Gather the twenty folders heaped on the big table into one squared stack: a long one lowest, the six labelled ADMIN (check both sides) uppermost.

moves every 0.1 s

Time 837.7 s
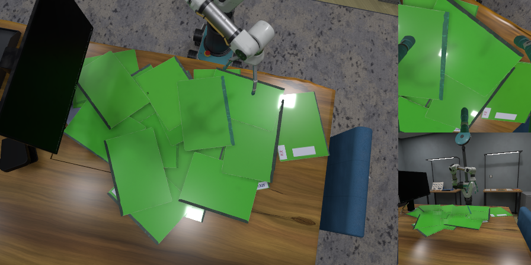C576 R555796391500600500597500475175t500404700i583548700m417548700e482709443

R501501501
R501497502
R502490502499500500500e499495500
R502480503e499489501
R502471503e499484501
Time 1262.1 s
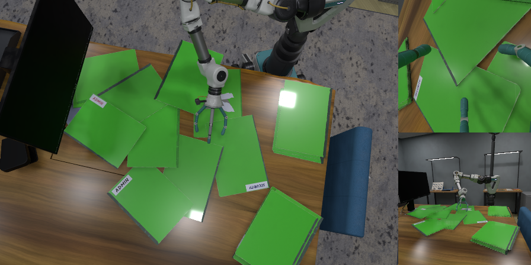C576 R518838331492561422506579561126t500431700i560534699m439534700e494734451

R563503461487489501500e491542465
R560504463488489500500
R557503465488489500500
R547503472490491500500
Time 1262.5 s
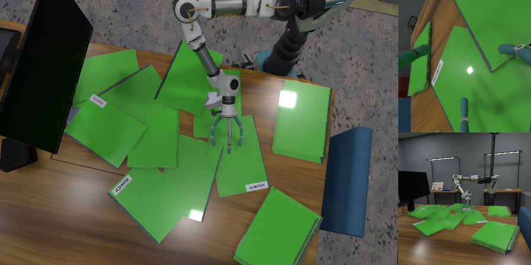C576 R539838317502550413499587550126t500431700i560534699m439534700e492748438

R535502479493493500500
R521501488496496500500
hold
hold
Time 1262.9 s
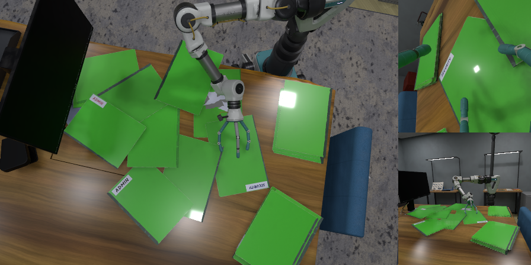C576 R546839313506546411497589546126t500431700i560534699m439534700e492754431

R502500501
hold
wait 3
B495501497
B487503491
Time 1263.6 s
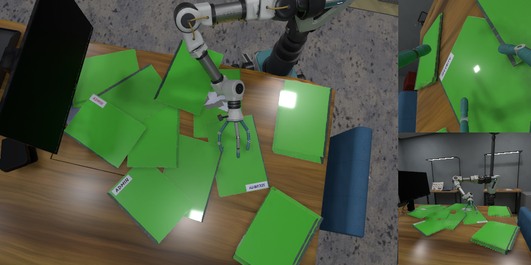C576 R546839313506546411497589546126t500431700i560534699m439534700e492754432

R501498503499500500500 B477505485
R501498503 B468508479
B460510474
B453511470
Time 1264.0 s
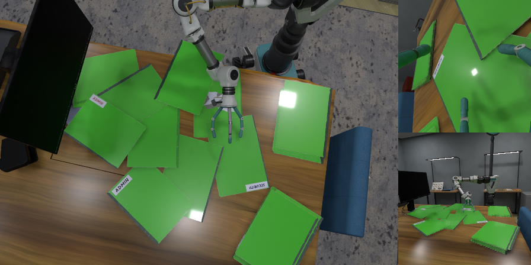C576 R536839333501545411500589545126t500431700i560534699m439534700e490754454

B446512465
B441514461
B438515459
B436516458
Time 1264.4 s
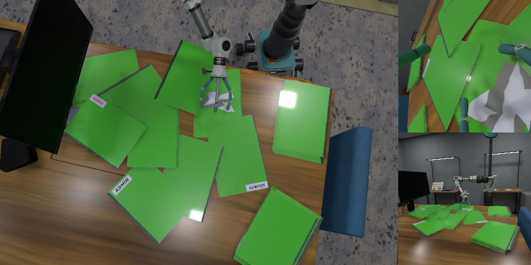C576 R521839371490545411505589545126t500431700i560534699m439534700e490754497

B434516457
B434516457
B436516457
B439515459
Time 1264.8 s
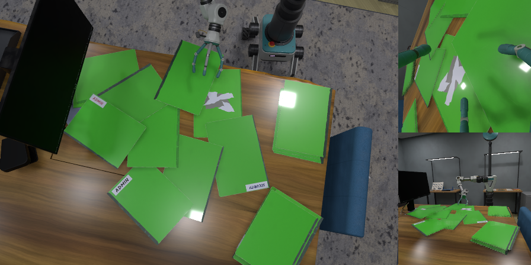C576 R510839417479545413511589544126t500431700i560534699m439534700e495754546

B443514462
B448512466
B455511470
B462509475
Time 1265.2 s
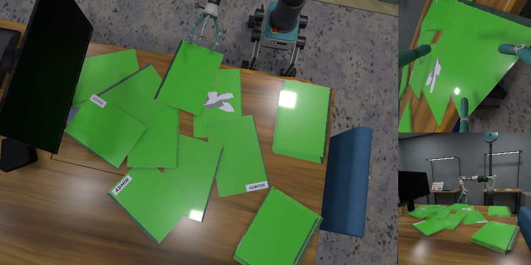C576 R506838454470545416515589542126t500431700i560534699m439534700e505754584

B471507481
B480504487
B489502492
hold
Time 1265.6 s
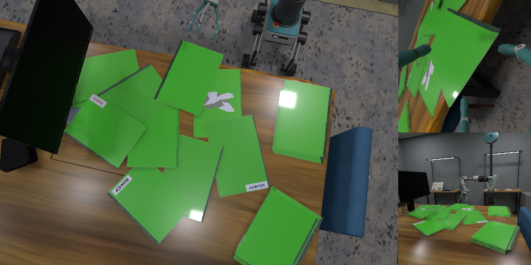C576 R505838470466545418517589542126t500431700i560534699m439534700e510754599

hold
hold
hold
hold
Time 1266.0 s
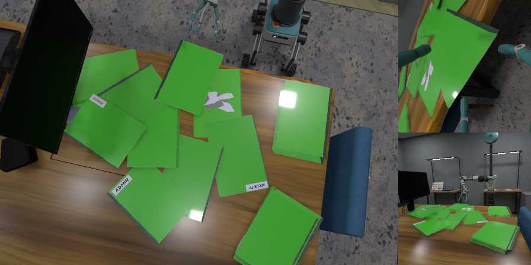C576 R505839470466545418517589542126t500431700i560534699m439534700e510754599

hold
R505511496497500502500t500502500i497499500m502500500
R510523491494499503500t500508500i493496500m507497500
R514534487491499504500t500512500i489494500m510495500
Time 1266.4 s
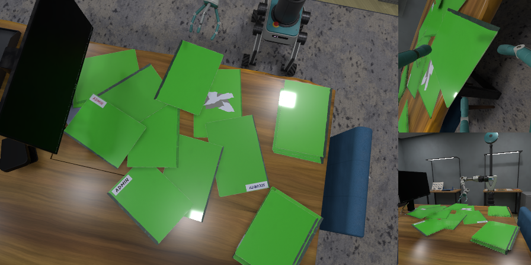C576 R506841468465543416516591539121t500433700i557533699m442534700e509757596

R515537484489499504500t500512500i489494500m510494500
R513533482490499504500t500512500i489494500m510494500
R509526479492499503500t500512500i489494500m510494500
R502516478495499502500t500512500i489494500m510494500
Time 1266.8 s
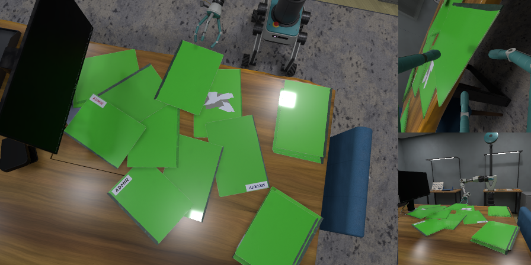C576 R509852462465531412512595529089t500450700i543525699m455526700e507768584

R497508478t500511500i490494500m510494500
R493502477t500505500i496497500m504497500
R492499477t500504500i497498500m504497500
R492497480t500503500i497498500m503498500
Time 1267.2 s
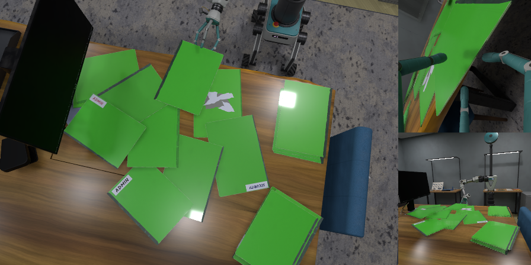C576 R508854454465529411511596527070t500460700i535520699m463521700e507772578

R494494484t500510498i488493498m512493498
R497491490t500502500i498499500m502499500
R499489495t500498500i502502500
R500491499i506504501
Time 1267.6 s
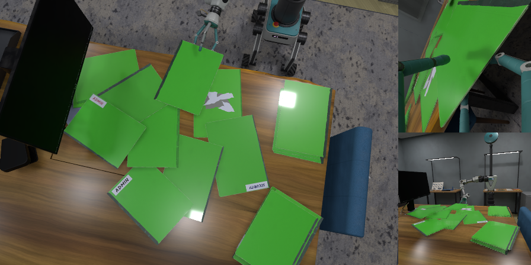C576 R506851450465529411511596527059t500464699i530518699m468518699e506772577

hold
hold
hold
Rt500513500
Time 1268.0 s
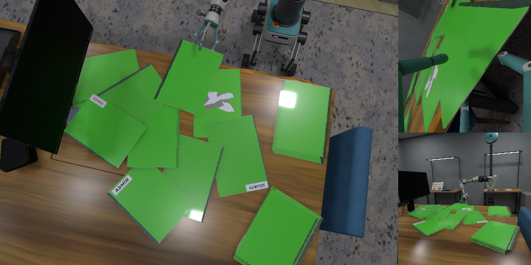C576 R506850450465529411511596527064t500462699i533519699m466520700e506772578

hold
Rt500521495
Rt500521494
Rt500521493
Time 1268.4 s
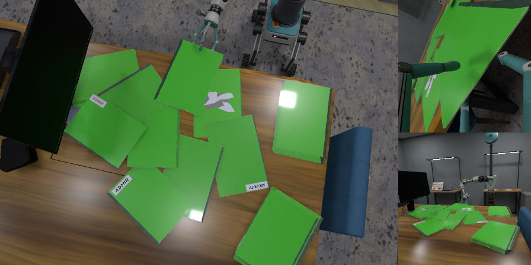C576 R506850450465529411511596527046t500489694i533519699m466520700e506772578

Rt500517495
Rt500515495
Rt500514496
Rt500513496
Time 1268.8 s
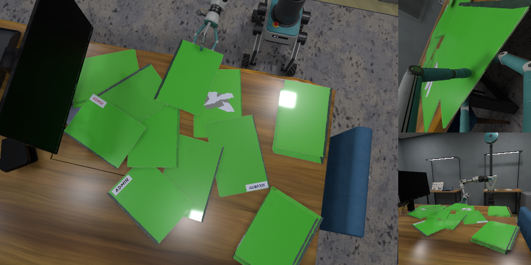C576 R506850450465529411511596527044t500508688i533520699m466520700e506772578

Rt500513496
Rt500513495
Rt500514494
Rt500515492
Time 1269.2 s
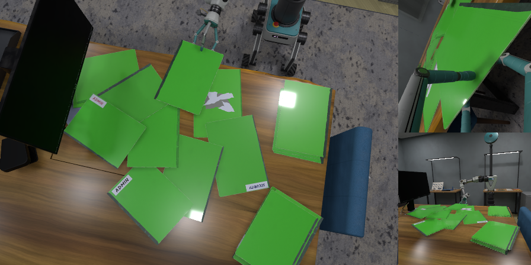C576 R506850450465529411511596527053t500516687i533524699m466524700e506772578

Rt500517490i500495500
R502496501t500518488
R502488501t500518488m501495500
R501477500499500500500
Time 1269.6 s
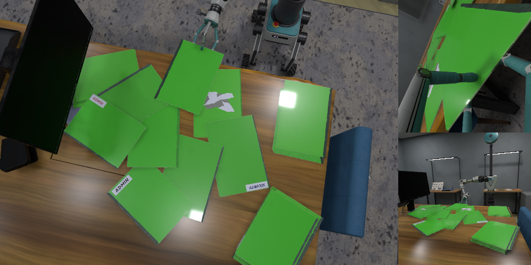C576 R506848450465529411511596527058t500520685i534526699m466528700e506771578

R500465500497501501500
R493457494493505498500
R484454485489512492500
R474454476486518486500
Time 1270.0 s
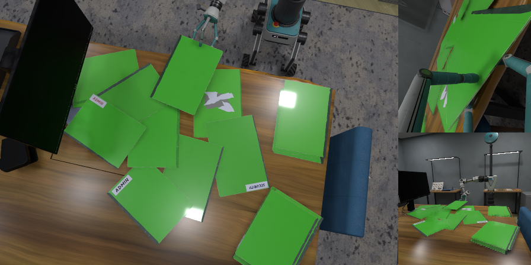C576 R502834447459524412517597518061t500521684i534529700m466530700e506768581

R469456470483522483500
R467460470482522482500
R469463471481522481500e499507472
R471467474480520481500
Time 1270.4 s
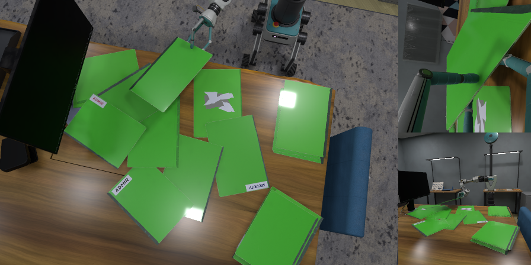C576 R490820437443518420540591492062t500522684i534529700m466530700e506770574

R474470476478519480500
R477473479476518480500
R479475481475517479500
R481477482475515479500
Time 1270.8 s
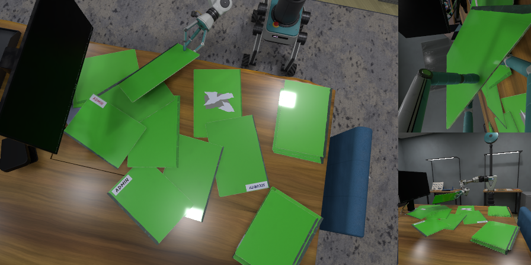C576 R481811430431513429555573460062t500522684i534529700m466530700e506773565

R482479483474514480500
R483480484473513480500
R485481484473512481500
R484481485472512481500
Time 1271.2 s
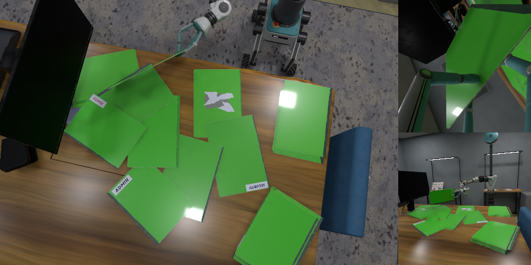C576 R474804424423511437561542433062t500522684i534529700m466530700e508776557

R484481485472512482500
R485482486473511484500
R488484488476510486500e506505479
R491488492481507490500
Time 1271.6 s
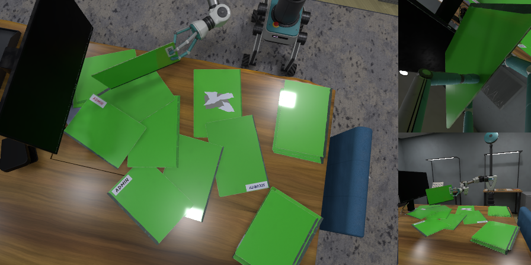C576 R468798420418508444557507418062t500522684i535529700m466530700e510780549

hold
hold
hold
hold
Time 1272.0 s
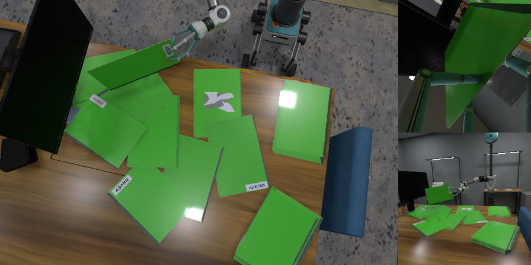C576 R467797419417508445555500416062t500522684i535529700m466530700e511780547

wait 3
R502499501
hold
hold
R515501500505498504500
R531503499510496508500
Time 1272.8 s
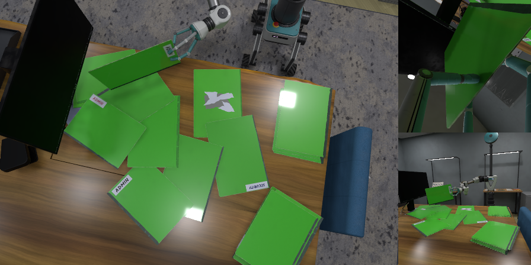C576 R469797419417508444556504417062t500522684i535529700m466530700e511780547

R552507497517492512500
R566510495523490516500
R575511495526488519500e503501489
R579512495527487521500e504501486
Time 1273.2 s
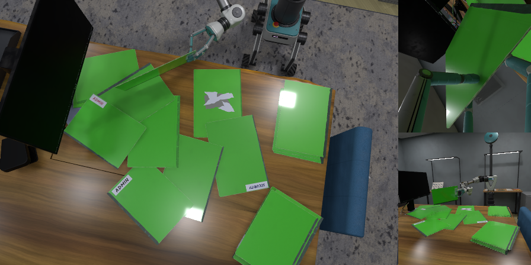C576 R491800417423509437562535429062t500522684i535529700m466530700e511781545

R581512495527487522500e506502482
R581513495526487522500e508504479
R581512494525486523500e510505475
R581512494525486524500e512505472
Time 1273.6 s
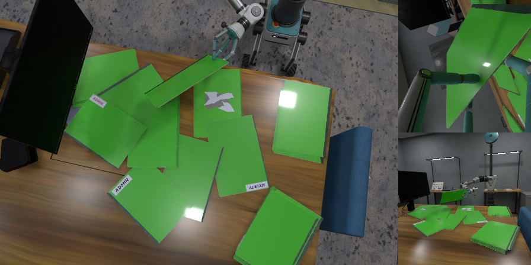C576 R519805415431511428558568455062t500522684i535529700m466530700e514782538

R581512494524486525500e514505470
R581512495523486525500e516504467
R581512495522486525500e519504465
R581512494520485525500e521503463
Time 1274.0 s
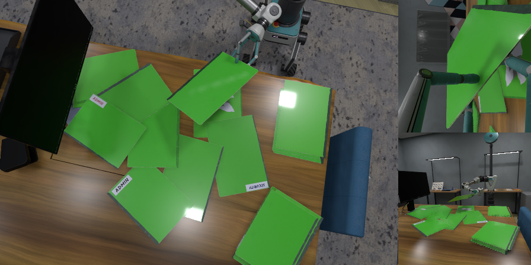C576 R546809412440513421539591485062t500522684i535529700m466530700e520784526

R580513494518486523500e525504462
R580513494515486520500e528504461
R581513494512487517500e531505461
R581513494510487514500e534506462
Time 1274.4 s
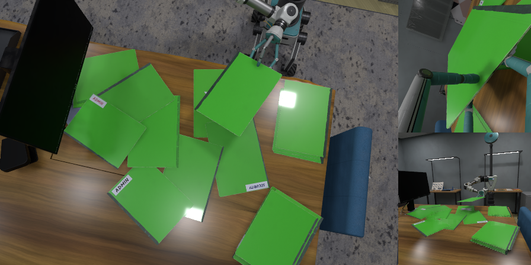C576 R574814409450515414518598507062t500522684i535529700m466530700e530786513

R580512494508487511500e536507464
R580512494506488508500e539508466
R580512495504488505500e541510468
R580512494502489502500e544511470
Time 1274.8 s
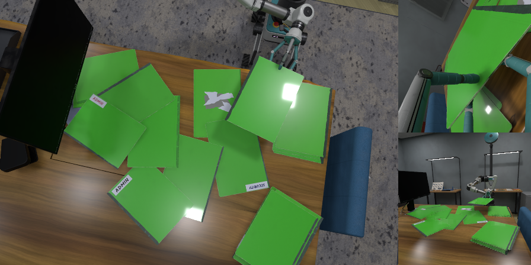C576 R602818407461518409507598516062t500522684i535529700m466530700e544790500

R581513494501489501500e546511472
R580513494501489500500e547510474
R579513495501490500500e547509477
R574512495501490499500
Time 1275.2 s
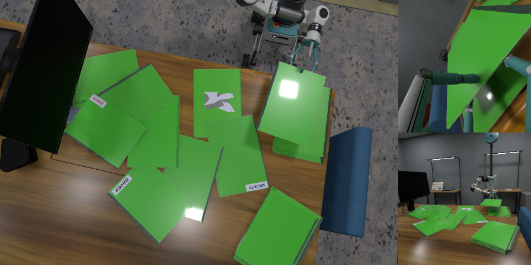C576 R629823404472519406505598518062t500522684i535529700m466530700e560794491

R562510496501492500500
R547507497501494500500
R528504498500496500500
hold
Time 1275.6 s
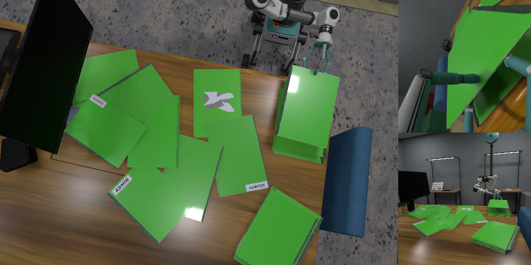C576 R644825403478520405504598520062t500522684i535529700m466530700e572796487

hold
R502500501
hold
hold
R501512500500499500500
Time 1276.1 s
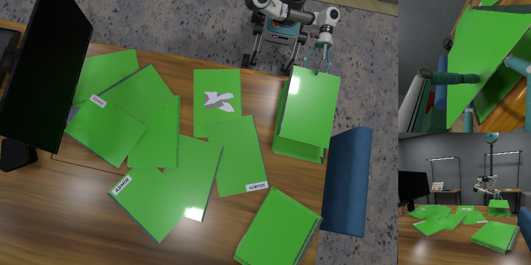C576 R645825403479520404504598520062t500522684i535529700m466530700e572796487

R500525500501498499500
R500536499501497499500
R500540499501496499500e496510506
R501535500
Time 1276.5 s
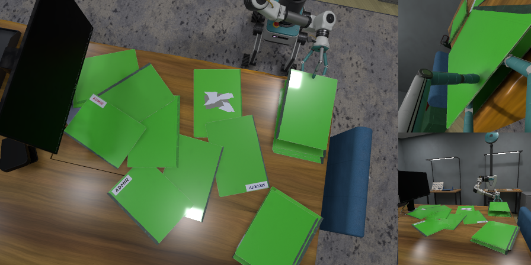C576 R645835403482522404505598522062t500522684i535529700m466530700e572800489

R501528501
R501517501500499500500
hold
hold
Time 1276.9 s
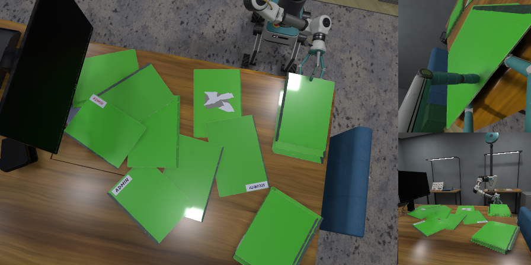C576 R645842402484523404505597522062t500522684i535529700m466530700e572802490

R501501501
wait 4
R501501500
hold
hold
hold
Rt500486509i503502500m495503500
Rt500481510i504503500m491505500
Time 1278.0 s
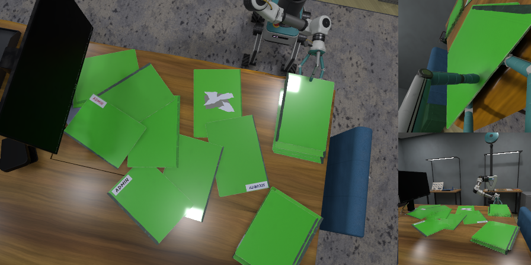C576 R645842402484523404505597522062t500521685i535529700m466530700e572802490

Rt500481510i506503500m488507499
R500501501500500500500t500489505i505503500m495503500
Rt500501500i503500500m502499500
Rt500506498i499497500m509496501
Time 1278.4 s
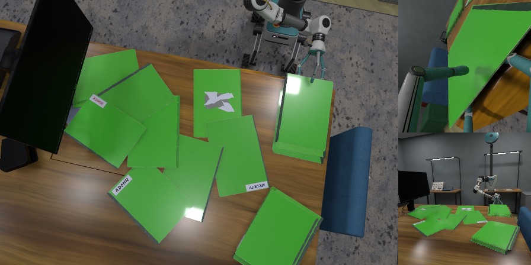C576 R645842402484523404505597522060t500502695i540533700m457535700e572802490

Rt500507497i495495500m507497500
Ri491493500m503498500
Ri489493500
Ri491495499m499500500
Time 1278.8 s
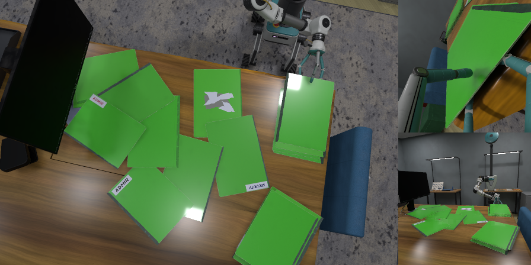C576 R645842402484523404505597522054t500509692i533527700m463532700e572802490

Ri497499500
Ri504504500
Ri512508500
Ri516509500
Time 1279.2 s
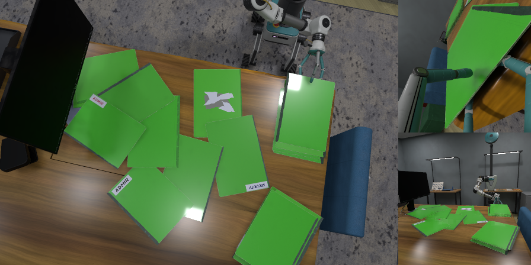C576 R645842402484523404505597522056t500509692i534531700m463532700e572802490

Ri517507499
Ri511493499m495489499
Ri505485499m495486499
Ri497481499m496485498
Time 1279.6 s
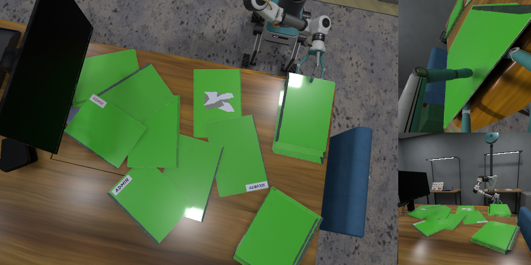C576 R645842402484523404505597522062t500509692i550526699m459524699e572802490

Ri492494501m496486498
Rt500501499i489502501m498491498
Rt500504498i484508501m500496500
Rt500506497i484507500m503505501
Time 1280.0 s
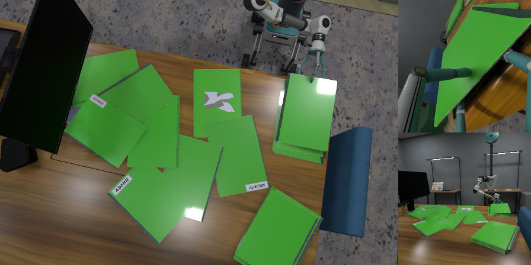C576 R645842402484523404505597522053t500508692i539524700m457515698e572802490

Rt500507497i488505500m505513503
Ri503499500m506514503
Rt500501499i510495500m506513502
Rt500497502i512495500m503504500
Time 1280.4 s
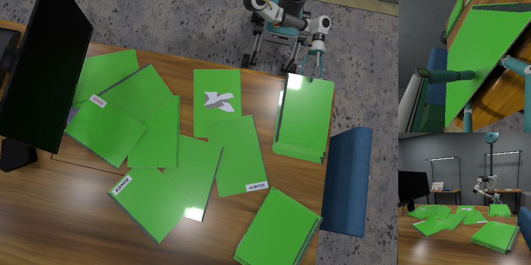C576 R645842402484523404505597522058t500514689i534527700m463532701e572802490

Rt500496502i515493499m498494499
Rt500497502i515492498m494486497
Rt500498501i512493498m496490498
Rt500498500i503496499m498497499
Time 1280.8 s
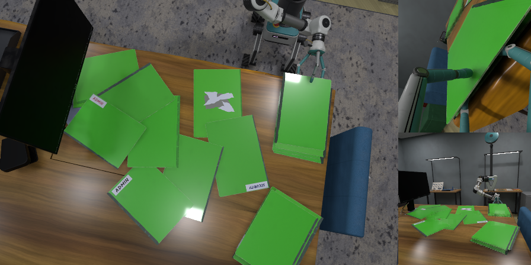C576 R645842402484523404505597522060t500509692i551520698m459522699e572802490

R501500500504500500500t500500499i498499500
R501498499513500499500i497501501m501502501
R502495500521500498500t500501500i499502501m500502501
R503494505523500498500t500499500m499502500
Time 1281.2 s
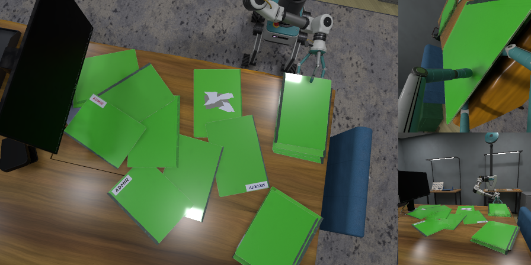C576 R645842402484534407506594533060t500509691i550522699m460524700e570800489

R504495512520499498500t500498501i502501500m498502500
R505495519516499498500t500497501i503501500m497502500
R505488524513500498500t500484504i506505500m494503500
R505473526512500498500t500467506i511510500m489505500e495482494
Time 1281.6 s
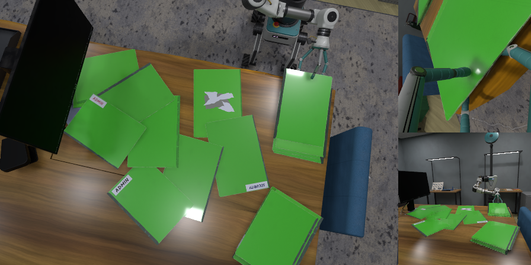C576 R646841408486553416509585552062t500503693i553524699m456527700e568796489

R497461523512502498500t500457506i515514500m486507500
R478456516512505499500t500458504i518516499m485508500
R457463508511509500500t500473501i509508499m489505499
R439475499508512500500t500486500i500501500m495502499
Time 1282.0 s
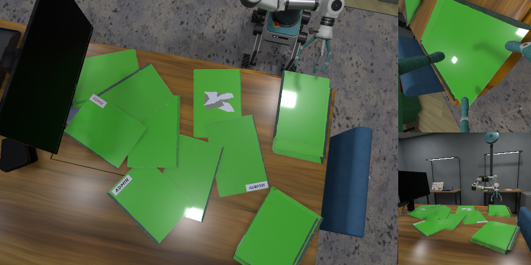C576 R640829414484564425513577562121t500451700i571542699m439535700e563789487

R429487494506513501500i494495501m501499500
R424493491505514501500i494495501m504498500
R423495490505514501500i494496500m504498500
R423496490504515501500i495498500m504498500
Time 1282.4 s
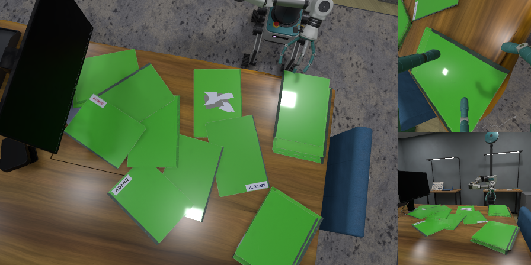C576 R614826412472569433522573565117t500447699i564537700m441534699e550785493

R423496490504515501500i496498500m504498500
R423496490504515501500i496498500m504498500
R422496489504515500500i496498500m504498500
R422496489504514500500i496498500m504498500
